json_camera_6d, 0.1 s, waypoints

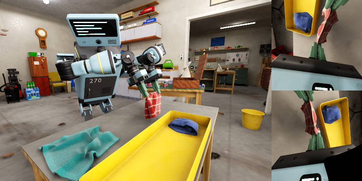R 52 23 672, 45 89 2, 67 -32 -67, 3. L 128 9 751, 30 94 -18, -70 34 63, 3. Base. Camera 302, -2 -98 -18
{"right": {"position": [0.052, 0.023, 0.672], "rotation": [0.593, -0.319, 0.739, 0.666, -0.322, -0.673], "gripper": 0.003}, "left": {"position": [0.128, 0.009, 0.751], "rotation": [-0.652, 0.066, -0.756, -0.697, 0.341, 0.631], "gripper": 0.003}, "base": [0.000, 0.000, 0.000]}

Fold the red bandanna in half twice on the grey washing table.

{"right": {"position": [0.075, 0.024, 0.664], "rotation": [0.611, -0.317, 0.725, 0.657, -0.308, -0.688], "gripper": 0.004}, "left": {"position": [0.144, 0.010, 0.739], "rotation": [-0.669, 0.067, -0.740, -0.688, 0.321, 0.651], "gripper": 0.005}, "base": [0.000, 0.000, 0.000]}
